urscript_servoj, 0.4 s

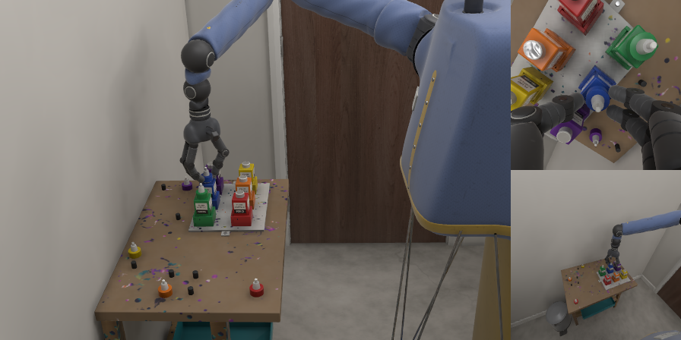R joints 110 41 -119 110 -70 8 123, 723 -243 124, 0 0 -100, 83 56 0, 32, tips 0 -28 176, 15 27 178, -15 27 178. Torso joints 724. Base. Camera 412 1325 946, 9 -88 -46, -100 -7 -6
servoj([1.9170, 0.7149, -2.0822, 1.9249, -1.2215, 0.1474, 2.1410])
rq_move(201)
set_thumb([0.000, -0.028, 0.176])
set_index([0.015, 0.027, 0.178])
set_middle([-0.015, 0.027, 0.178])
set_torso([0.724])
set_base([0.000, 0.000, 0.0000])

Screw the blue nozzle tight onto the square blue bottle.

servoj([1.9613, 0.6956, -2.1514, 1.9285, -1.1683, 0.1640, 1.3675])
rq_move(198)
set_thumb([0.000, -0.029, 0.176])
set_base([0.000, 0.000, -0.0001])
